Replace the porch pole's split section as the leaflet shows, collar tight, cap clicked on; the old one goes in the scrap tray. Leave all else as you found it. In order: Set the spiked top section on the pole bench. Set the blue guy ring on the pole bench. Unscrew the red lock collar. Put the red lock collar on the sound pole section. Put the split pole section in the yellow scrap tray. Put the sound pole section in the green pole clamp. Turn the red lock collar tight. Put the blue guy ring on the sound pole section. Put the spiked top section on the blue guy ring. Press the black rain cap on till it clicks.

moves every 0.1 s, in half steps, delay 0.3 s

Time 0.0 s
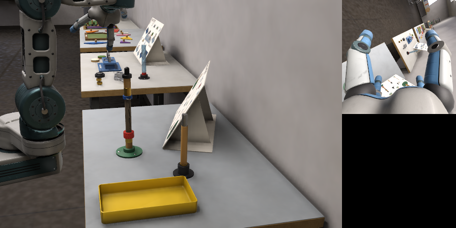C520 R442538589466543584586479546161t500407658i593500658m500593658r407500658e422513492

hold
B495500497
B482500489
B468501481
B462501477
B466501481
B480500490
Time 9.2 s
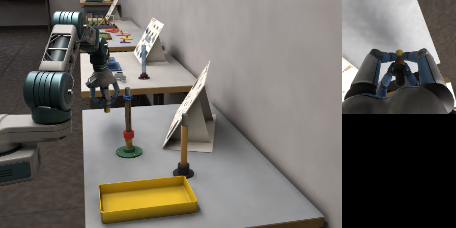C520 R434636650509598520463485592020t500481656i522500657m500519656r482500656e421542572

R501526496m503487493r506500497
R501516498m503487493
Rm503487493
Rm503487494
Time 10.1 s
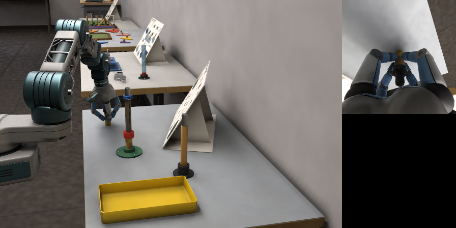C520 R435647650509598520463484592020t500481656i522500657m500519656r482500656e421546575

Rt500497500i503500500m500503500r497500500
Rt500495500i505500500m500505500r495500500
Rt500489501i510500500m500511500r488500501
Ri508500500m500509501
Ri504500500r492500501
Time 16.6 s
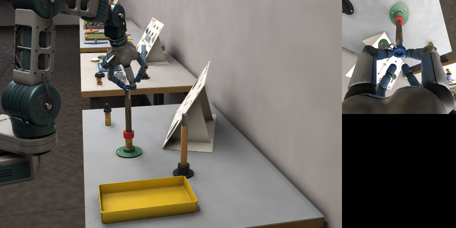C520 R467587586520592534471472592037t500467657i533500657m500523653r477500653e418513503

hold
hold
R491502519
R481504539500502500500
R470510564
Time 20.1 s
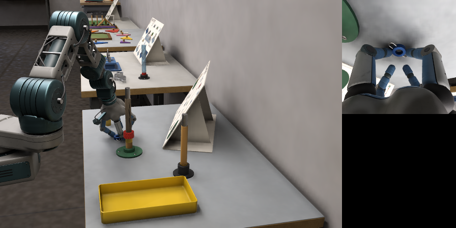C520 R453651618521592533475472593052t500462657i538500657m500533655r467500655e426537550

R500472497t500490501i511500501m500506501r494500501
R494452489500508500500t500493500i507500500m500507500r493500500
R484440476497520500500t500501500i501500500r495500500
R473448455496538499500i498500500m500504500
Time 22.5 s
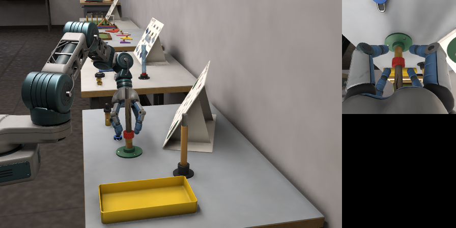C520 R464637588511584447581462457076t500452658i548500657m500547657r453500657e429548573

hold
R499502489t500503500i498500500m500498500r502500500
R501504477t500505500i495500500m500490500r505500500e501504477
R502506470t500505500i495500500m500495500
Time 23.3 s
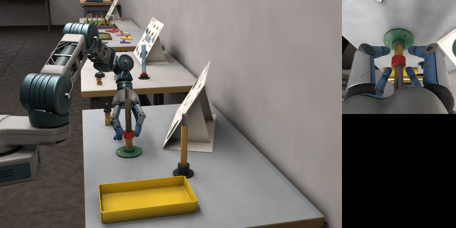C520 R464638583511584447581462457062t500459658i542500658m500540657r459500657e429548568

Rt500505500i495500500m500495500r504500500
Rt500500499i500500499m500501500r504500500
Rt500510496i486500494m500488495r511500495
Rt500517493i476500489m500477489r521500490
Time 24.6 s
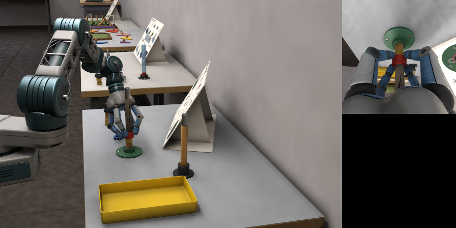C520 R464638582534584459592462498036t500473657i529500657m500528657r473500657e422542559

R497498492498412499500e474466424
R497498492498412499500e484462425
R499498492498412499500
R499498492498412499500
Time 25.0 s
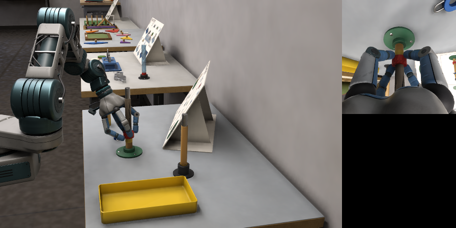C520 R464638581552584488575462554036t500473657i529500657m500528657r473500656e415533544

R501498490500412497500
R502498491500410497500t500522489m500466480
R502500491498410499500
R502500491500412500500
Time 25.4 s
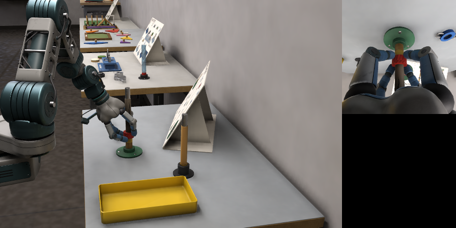C520 R464638581549584522526461589036t500473656i529500657m500528657r473500657e416525528

R504500493500412500500
R504498493500410500500e561514452
R505498494501410498500e561528461
R505498494503410500500
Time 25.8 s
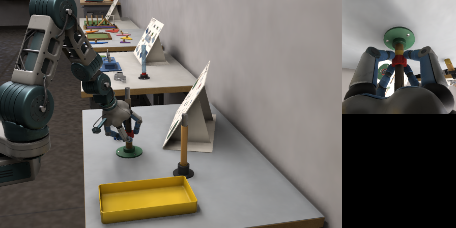C520 R464638581526584547466462586036t500473656i528500657m500528657r473500657e426523516

R507498495503410500500
R505498497502408501500
R507498498502410501500
R506498500502412501500
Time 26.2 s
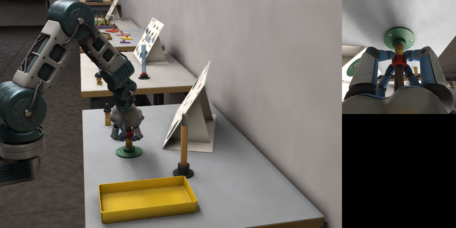C520 R465638581492584553421462548036t500473656i528500657m500528657r473500657e440529512

R504498498503418500500
R504498498503428503500
R504498498502446501500
R503498497502462501500t500517493i474501488m500474486r525501487
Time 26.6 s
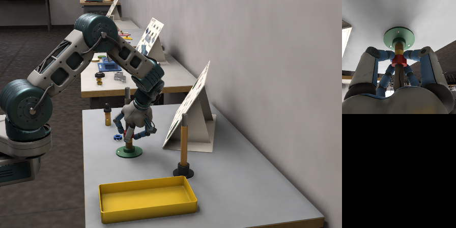C520 R465638581462585537408462491036t500473656i528500657m500528657r473500657e454538519

R501498496502478501500t500506498i491500497m500490496r509500496
R501498496500488503500t500499500i501500500m500501500r499500500
Rt500497500i503500500m500503500r497500500
Rt500496500i505500500m500505500r496500500
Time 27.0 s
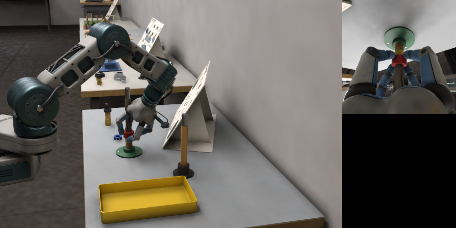C520 R465638581453584525414463464037t500472657i529500657m500528657r472500657e459543525

Rt500493500i508500500m500509500r492500500
Rt500492500i506500500m500507500r491500500
Rt500495500r494500500
Rt500499500r498500500
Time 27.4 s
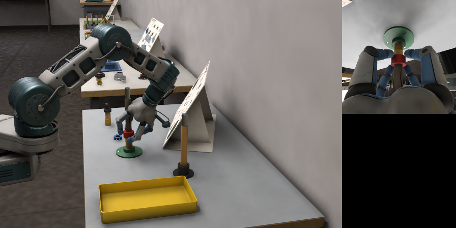C520 R465637581451584524416462462049t500466657i534500657m500534657r467500657e460544525

R501500498500510500500
R500502497500526500500r501500500
R498500496500548500500
R497498495500568500500
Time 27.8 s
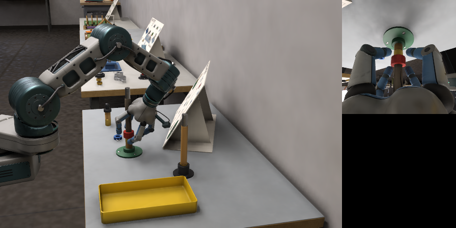C520 R465637581452584525415461465057t500462657i538500657m500538657r461500657e460544524

R495498493500586500500
R492500493500598500500
R491500495500606500500e415448463
R491498498498608499500e408448483
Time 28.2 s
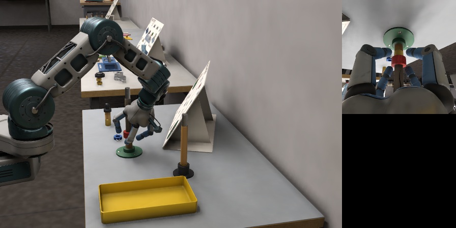C520 R465638581468584544408461507057t500462657i538500657m500538657r462500657e451536516

R490498499498608499500e410454503
R490502502498608499500
R489500504498608499500
R492498506500606497500
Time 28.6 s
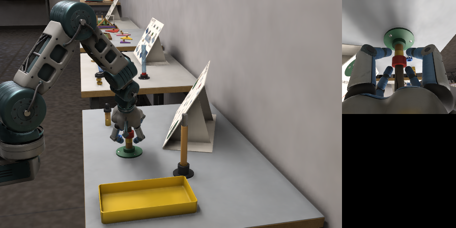C520 R464638580508584553440461570057t500462657i538500657m500538657r462500657e434526512

R495496512500606497500
R495496512500608497500e449524583
R497498513498610496500
R496500510497610497500
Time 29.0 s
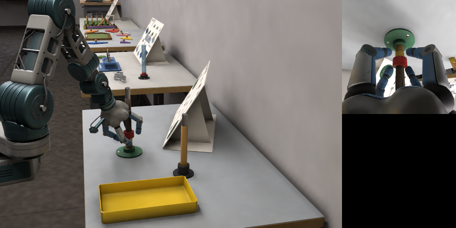C520 R464638580542584533506461592057t500462657i538500657m500538657r462500657e420523524

R498500511498610499500
R501500511498610499500
R502500510498610499500
R502502510497608500500
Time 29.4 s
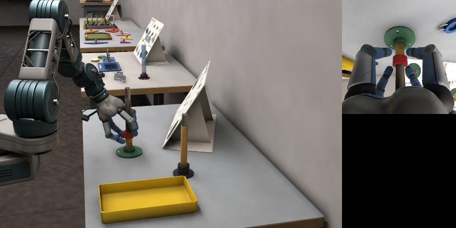C520 R464637581553584492569461561057t500462657i538500657m500538657r462500657e415531542

R503502508499602502500
R505502507500592500500r501500500e546552559
R506500502500572500500t500511500i489500500m500489500r511500500
R503500500500552500500r511500500
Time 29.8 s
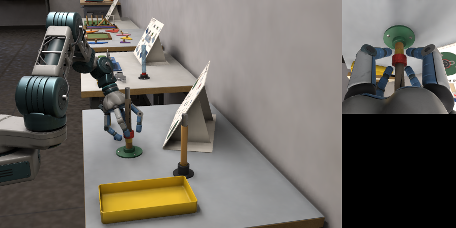C520 R464637582532584457592462494057t500462657i538500657m500538657r462500657e423541561

R502500501499530502500t500501500i499500500m500498500r502500500
R502500501498512499500t500505497i490500496m500491496r510500496
R500502500500494500500t500515492i476500488m500478489r522500488
R498500499500478500500t500522489i467500482m500468482r532500481
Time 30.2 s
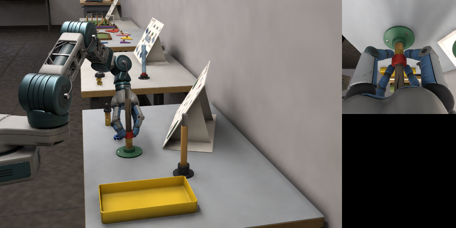C520 R464637582512584447582462458043t500469658i532500658m500530657r470500657e429547567

R497498497500462500500t500520491i470500484r531500483
R494498498500446500500i470500484m500471484
R495498496500430500500r529500484
R494498495498418499500
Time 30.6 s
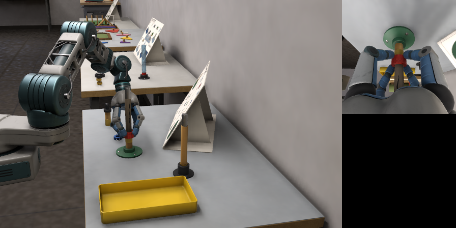C520 R464638582519584449587462469038t500471655i528500656m500528656r473500656e427546565

R494498495498412499500
R495498493497412500500
R497498492497412500500e474462427
R495498490498410499500e479462421
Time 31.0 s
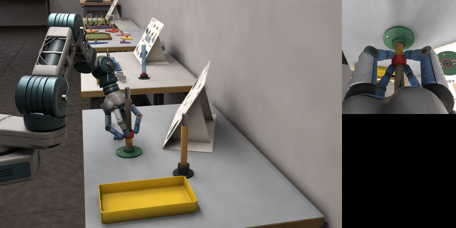C520 R464638582544584469590461521038t500471655i528500656m500528656r473500656e419537554

R496498489498410499500e489464421
R498498490498412499500
R499498489498412499500
R502498489498412499500
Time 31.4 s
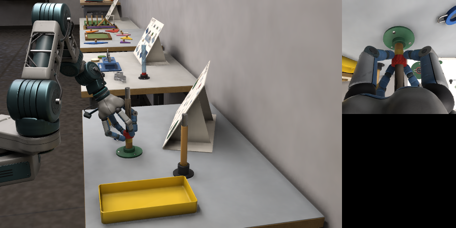C520 R464638581554584503557461572038t500471655i528500656m500528656r473500656e415529538

R502500489498412499500t500518492m500470483
R502500489498410499500
R505500488498410499500
R506500490500412500500
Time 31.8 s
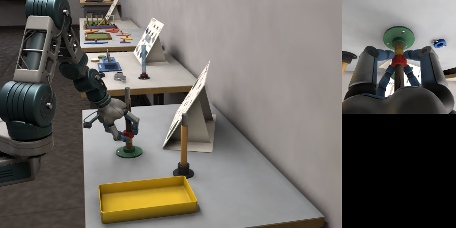C520 R464638581542584535502461592038t500471655i528500656m500528656r473500656e420523523

R506498490500412500500
R508498491500410500500e565530469
R508498494501410498500e567542481
R508498494503410500500
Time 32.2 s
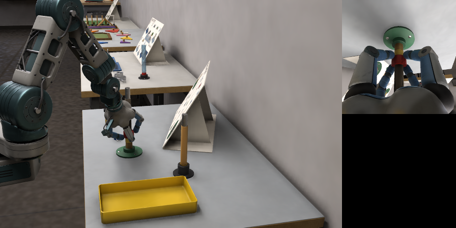C520 R464638581512584552445462574038t500471655i528500656m500528656r472500656e432524514

R510498495502410501500
R508498497502408501500r530500483
R508498497503414500500
R507498498502424501500
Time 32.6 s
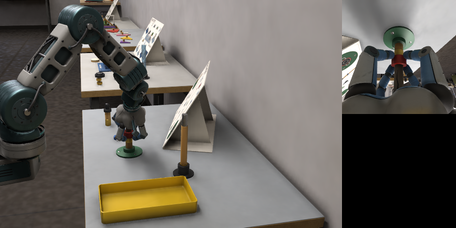C520 R465638581477584549411462525038t500471655i528500656m500528656r472500656e446533513

R507498498500440500500
R505498497500456500500t500517492i472500485m499471484r529500484
R504498495502472501500t500508497i486500494m500485494r515500494
R505498494502486501500t500499500i501500500m500501500r499500500
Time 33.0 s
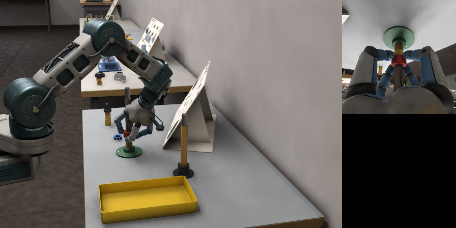C520 R465638581455584530411462475038t500471655i528500656m500528656r473500656e457542522

R505498494502494501500t500498500i502500500m500502500r498500500
Rt500496500i504500500m500504500r497500500
R503500497499500502500i504500500r498500499
Rt500499500
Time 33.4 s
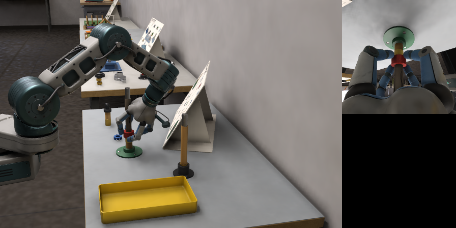C520 R465637581451584524416462462042t500469656i529500656m500530656r469500657e460544525

hold
R500500500500504500500
R500500500500516500500
R498500499500534500500
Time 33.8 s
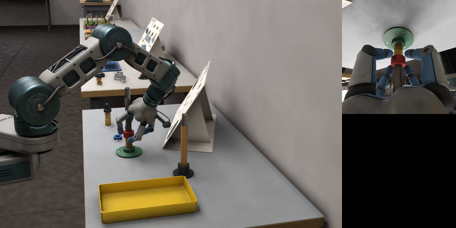C520 R465637581451584524416461462047t500467656i533500656m500533656r467500656e460544525

R497500495500556500500t500499500i501500500m500502500r498500500
R495500493500576500500t500497501i503500501m500504501r497500501
R495498493500592500500t500496501i503500501m500504501r496500501
R494498495498604499500t500497501i503500501m500503501
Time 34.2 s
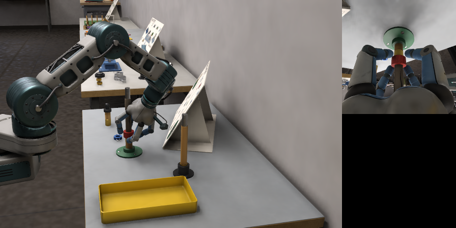C520 R465637581458584535409461483047t500467656i533500656m500533656r467500656e456540520

R490498496498608499500t500498501
R489500498500608497500i502500501e406454489
R490500499498608499500m500501500
R492500501498608499500
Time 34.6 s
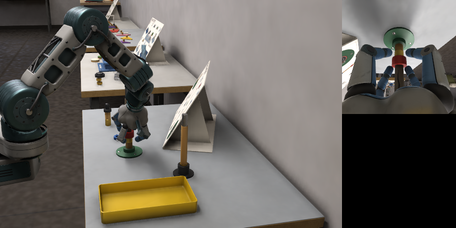C520 R465637580491584553421461548055t500463657i537500657m500537657r463500657e441528512

R492500506498606499500
R492498509500604497500
R495496509500606497500
R498496511500610497500e456528587
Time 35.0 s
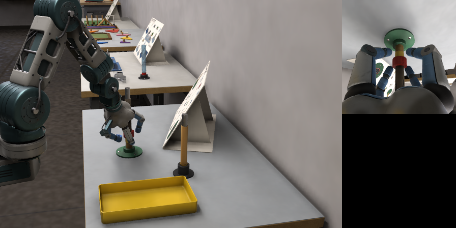C520 R464638580530585544478462590056t500462657i538500658m500538657r463500657e424522518

R497498513498610496500e466540590
R497498513498610496500
R498500511498610499500
R501502511498610499500
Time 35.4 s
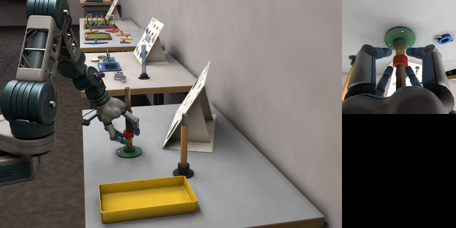C520 R464637581553584510547461579056t500462657i538500658m500538657r463500657e415527534

R502502510498610499500
R503500508497608500500
R505500507499598502500
R506502505500584500500t500506500i494500500m500494500r505500501
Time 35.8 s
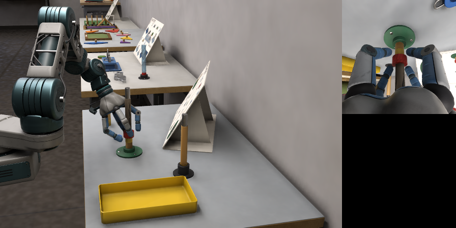C520 R464637581544584468589461522056t500462657i538500658m500538657r463500657e419537554

R503502503500564500500t500502500i496500499m500497499r502500500
R502500501500544500500t500509497i484500495m500485495r514500495
R503500500500522500500t500505500i495500500m500495500r505500500
R501500498t500503501i502500501m500498501
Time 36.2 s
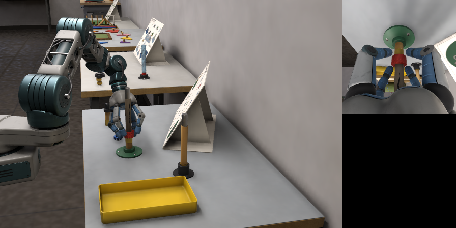C520 R464637582517584448586462465050t500466657i535500658m500534657r465500657e428545566

R498500499500488500500t500501499i494500498m500497499r504500499
R498502499500472500500t500510495i479500491m500482492r519500492
R497500497500454500500t500519491i467500483m500470484r530500484
R495498496500438500500t500519491i467500482m500470483r530500483e465478467
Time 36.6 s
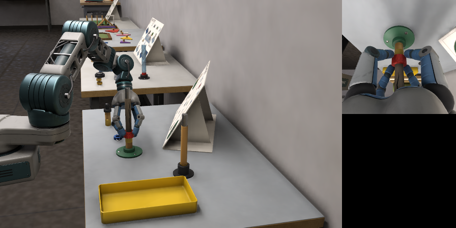C520 R464637582513584448583462459041t500470657i531500657m500530657r470500657e429546567

R494498495498424499500
R492498493498416499500
R494498492497412500500
R494498492497410500500r529500484
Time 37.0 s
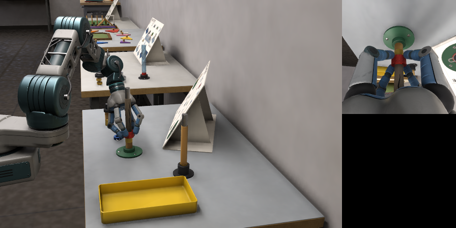C520 R464637582534584458592461497037t500472655i529500656m500527656r472500656e422541560

R495498490498410499500
R496498489498410499500
R498498487498410499500
R499498489498412499500
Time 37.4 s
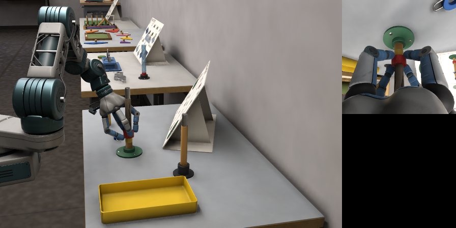C520 R464638582553584488575461554036t500472655i529500656m500527656r472500656e416532545

R501498487497412497500
R501498487497410497500e524478428
R503500487498410499500e533484423
R503500487500410500500
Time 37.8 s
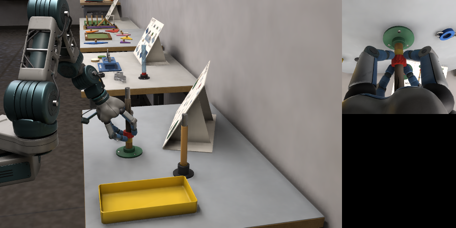C520 R464637581549584523526461588036t500472655i529500656m500527656r472500656e417524529

R505500488498412499500
R506498490498412499500t500517493m500470483
R508498491501410498500
R508498491503408500500
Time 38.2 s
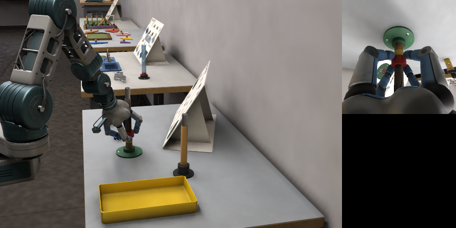C520 R464637581525584547466462586036t500472655i528500656m500527656r472500656e426522516

R509498492503410500500
R510498495503410500500
R510498495503410500500
R510498498503412500500
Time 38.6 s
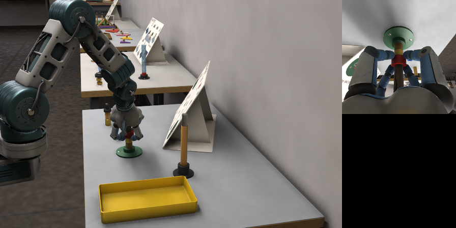C520 R464637581491584553421462548036t500472655i528500656m500527656r472500656e441528512

R510498498502420501500
R507498498502430501500
R507498498502446501500
R505498497502462501500t500513495i476500489m500477488r523500489
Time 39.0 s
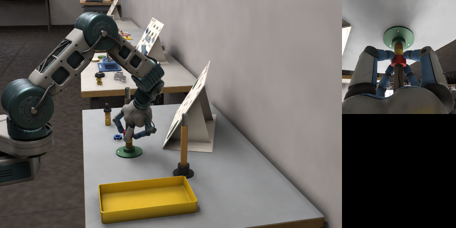C520 R465637581461584537408461492036t500472655i528500656m500527656r472500656e454538519

R505498497502478501500t500505499i492500497m500492497r508500497
R504498495502488501500t500499500i501500500m500501500r499500500
Rt500497500i503500500m500503500r497500500
Rt500496500i504500500m500504500r496500500
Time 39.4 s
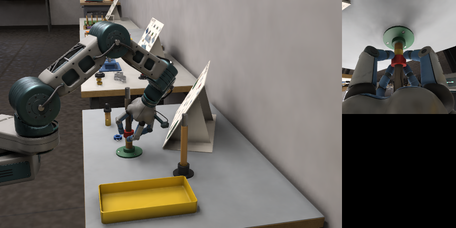C520 R465637581452584524415462464038t500471656i529500656m500527656r471500657e459543525

hold
R503500500500500500500t500499500
R502500501r500500499
R500500500500508500500e495502490
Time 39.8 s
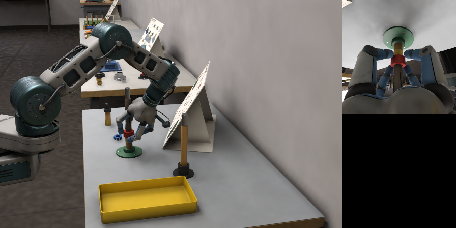C520 R465637580451584524416461463046t500467656i532500656m500532656r466500657e460543525

R498500499500522500500
R498498496500542500500t500499500i502500500m500503500r498500500
R495498496500564500500t500497501i503500501m500504501r497500501
R494500495500584500500i503500501m500504501r497500501
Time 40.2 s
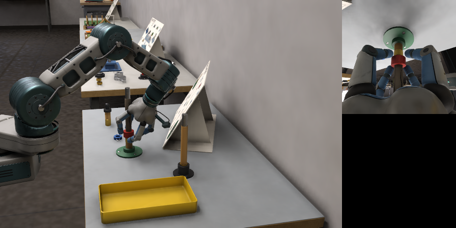C520 R465637581453584527413461469047t500467656i533500656m500532656r466500656e459543523

R494500492500598500500t500497501i503500501m500503501
R492498493500606500500
R491498498500608497500r499500500
R490500499498608499500i501500500m500501500
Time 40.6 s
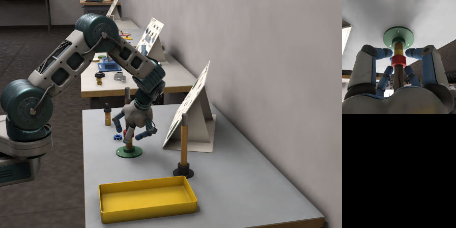C520 R465637580475584548410461521054t500464657i536500657m500536657r463500657e448533514

R490500499498608499500e413464520
R490500502498606499500e418476539
R492498506498604499500e429492557
R494496510500604497500
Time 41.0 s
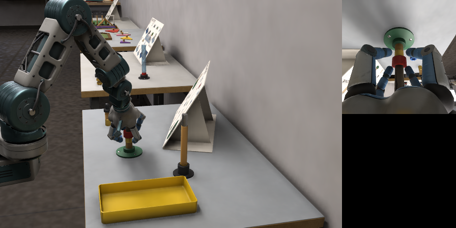C520 R464638580516584551452461579056t500463657i538500657m500537657r462500657e430523513

R495498512498608496500
R497498513498610496500
R497498513500610497500
R498500511498610499500
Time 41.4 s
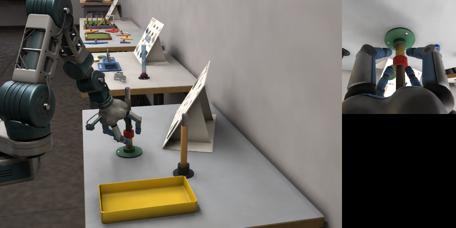C520 R464637580547585526520462590056t500463657i538500657m500538657r462500657e418523527

R499500510498610499500
R502502510497610500500e522560594
R503502508497610500500
R505502507497604500500
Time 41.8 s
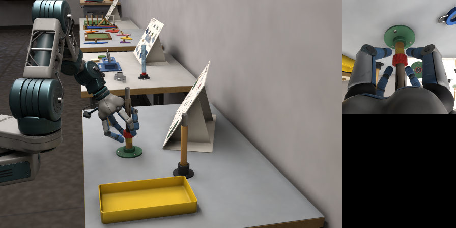C520 R464637581552584484578461549056t500463657i538500657m500538657r462500657e416531547

R503502508500592500500
R503502505500576500500t500509500i490500500m500490500r510500500
R504500501500556500500t500504499i493500498m500493498r507500498
R503500500500536500500t500502500i498500500m500497500r502500500
